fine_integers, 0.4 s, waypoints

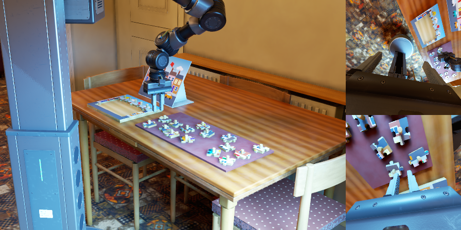R 258 -357 845, 0 -1 -100, -51 86 -1, 22. L 316 28 1257, 0 0 -100, 0 -100 0, 110. Base. Camera -1392 -494 1420, 94 4 -34, 5 -100 1
25785,-35690,84541,-8229,30315,-93,2199,31581,2754,125685,31412,1,-15,11000,0,0,0

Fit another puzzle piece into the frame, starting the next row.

16406,-39513,83446,-8233,30328,-80,2199,31576,2741,125689,31414,1,4,11000,6,-5,1
